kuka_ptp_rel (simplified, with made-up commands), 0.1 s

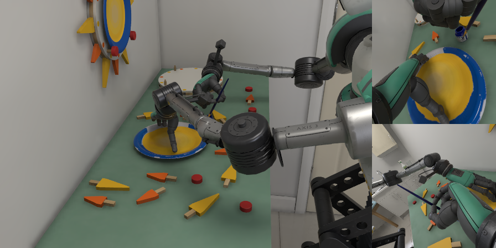R joints 35 50 -20 93 127 -78 -2, 451 -161 127, -59 73 -36, 76 64 6, 0, tips 18 38 106, 19 53 108, 7 45 62, -10 43 56, -22 42 51. L joints 83 4 -78 59 82 -54 -22, 589 -131 11, 0 0 -100, -35 94 0, 96, tips 15 36 106, 21 -130 107, 4 -131 109, -13 -131 105, -31 -125 83. Torso joints 192. Base. Camera 331 878 603, 18 -87 -46, -98 -19 -3

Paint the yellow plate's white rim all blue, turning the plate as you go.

R: PTP_REL {A1 -0.34, A2 -0.52, A3 1.05, A4 -2.64, A5 2.72, A6 -1.57, A7 0.48}
L: PTP_REL {A1 0.21, A2 0.56, A3 -0.93, A4 1.86, A5 -3.13, A6 0.65, A7 6.36}
